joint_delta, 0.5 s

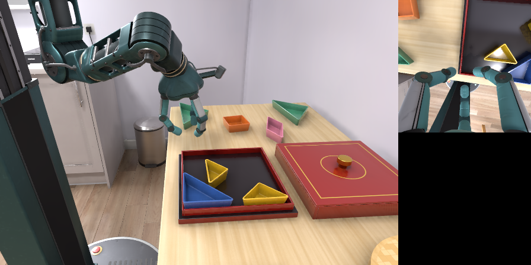R joints 36 -7 119 53 -108 96, 345 -57 969, 16 10 -98, -40 -90 -16, 40, tips 0 -28 152, 24 14 153, -25 14 153. Torso joints 829. Base. Camera 326 -612 1239, 7 89 -46, 100 -8 -1

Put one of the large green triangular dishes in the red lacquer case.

R114460557413573518499t500500500i500500500m500500500 B500500500
